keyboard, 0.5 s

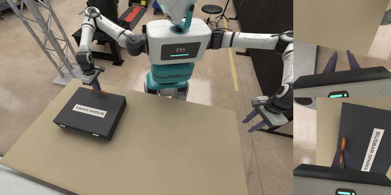R -336 662 569, -1 100 -1, -27 -1 -96, 12. L 507 628 292, 0 100 0, -11 0 99, 40. Base. Camera 780, -2 79 61, 100 2 0

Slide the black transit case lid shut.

R> a1 f1 x2
